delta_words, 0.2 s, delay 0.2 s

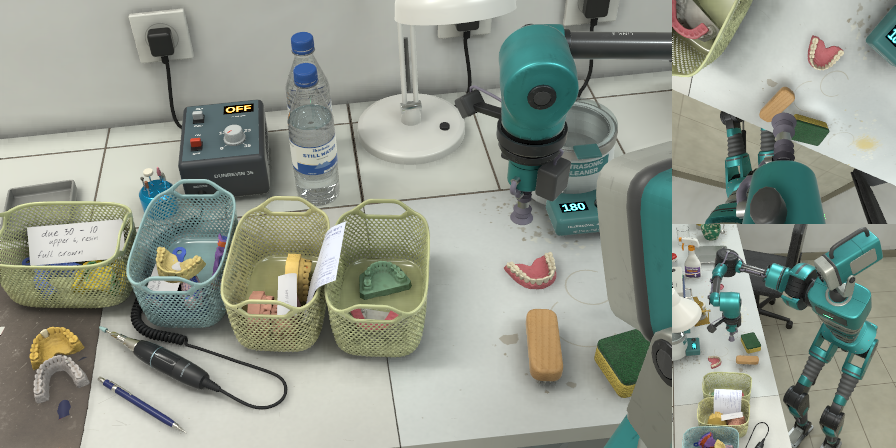R 163 638 676, 0 100 0, 65 0 76, 40. Camera 804, -5 68 73, 100 7 0

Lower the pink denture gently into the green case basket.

R right 36 down 74 away 51 tipaway 0
